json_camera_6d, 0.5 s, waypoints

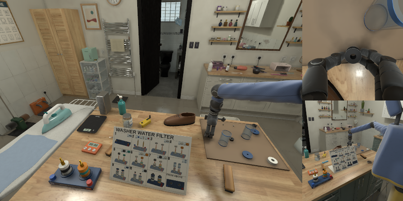R 432 244 1041, 0 86 51, -31 49 -81, 39, tips 0 -31 176, 15 31 178, -15 29 178. Base. Camera 779, 0 -86 -51
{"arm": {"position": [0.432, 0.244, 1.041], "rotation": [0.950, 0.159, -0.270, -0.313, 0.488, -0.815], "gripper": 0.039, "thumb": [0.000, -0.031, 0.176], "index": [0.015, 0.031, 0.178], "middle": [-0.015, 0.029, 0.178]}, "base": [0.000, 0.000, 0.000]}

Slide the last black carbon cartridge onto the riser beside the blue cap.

{"arm": {"position": [0.411, 0.212, 1.025], "rotation": [0.952, 0.157, -0.264, -0.307, 0.483, -0.820], "gripper": 0.024, "thumb": [0.000, -0.022, 0.174], "index": [0.015, 0.023, 0.177], "middle": [-0.015, 0.022, 0.176]}, "base": [0.000, 0.000, 0.000]}
